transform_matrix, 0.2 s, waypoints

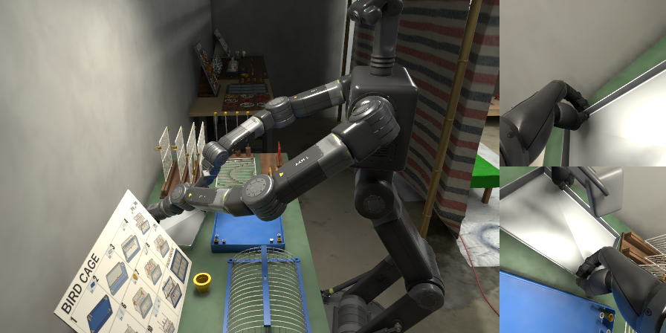R 544 69 21, -30 -3 -95, 95 10 -30, 0, tips 15 41 124, 22 53 124, 6 54 125, -10 41 57, -21 41 52. L 702 247 21, 32 3 -95, -94 -10 -32, 0, tips 15 -41 123, 23 -52 126, 6 -53 125, -10 -41 57, -22 -41 51. Base. Camera 90 1126 752, 24 -87 -44, -97 -25 -2
right matrix: -0.101 0.948 -0.303 0.544 0.995 0.096 -0.033 0.069 -0.002 -0.305 -0.952 0.021; gripper: 0.000; thumb: 0.015 0.041 0.124; index: 0.022 0.053 0.124; middle: 0.006 0.054 0.125; ring: -0.010 0.041 0.057; little: -0.021 0.041 0.052
left matrix: 0.107 -0.943 0.315 0.702 -0.994 -0.103 0.029 0.247 0.005 -0.316 -0.949 0.021; gripper: 0.000; thumb: 0.015 -0.041 0.123; index: 0.023 -0.052 0.126; middle: 0.006 -0.053 0.125; ring: -0.010 -0.041 0.057; little: -0.022 -0.041 0.051
base: 0.000 0.000 0.000

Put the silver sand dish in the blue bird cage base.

right matrix: -0.100 0.945 -0.310 0.543 0.995 0.094 -0.034 0.069 -0.002 -0.312 -0.950 0.021; thumb: 0.021 0.079 0.100; index: 0.019 0.035 0.115; middle: 0.004 0.034 0.113; ring: -0.010 0.043 0.056
left matrix: 0.107 -0.943 0.316 0.702 -0.994 -0.103 0.030 0.247 0.005 -0.317 -0.948 0.022; thumb: 0.021 -0.077 0.102; index: 0.019 -0.031 0.115; middle: 0.005 -0.034 0.113; ring: -0.010 -0.044 0.055; little: -0.021 -0.042 0.051
